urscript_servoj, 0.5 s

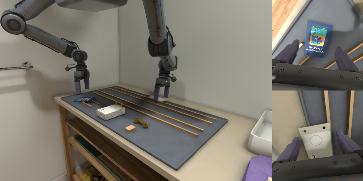R joints 23 -5 -24 52 -36 -78 -31, 460 -36 36, -10 0 -99, -99 1 10, 94. L joints -55 22 10 122 -44 -59 -6, 95 318 81, 0 0 -100, 84 54 0, 94. Torso joints 623. Base. Camera -378 -634 372, 68 68 -28, 71 -71 1
servoj([0.4033, -0.0929, -0.4201, 0.9015, -0.6267, -1.3624, -0.5360]) # right
rq_move(0) # right
servoj([-0.9615, 0.3804, 0.1713, 2.1327, -0.7612, -1.0343, -0.0987]) # left
rq_move(0) # left
set_torso([0.623])
set_base([0.000, 0.000, 0.0000])

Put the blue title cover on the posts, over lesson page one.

servoj([0.4166, -0.0893, -0.4466, 0.8552, -0.6006, -1.3171, -0.5461]) # right
servoj([-0.9610, 0.3802, 0.1716, 2.1324, -0.7625, -1.0343, -0.0979]) # left
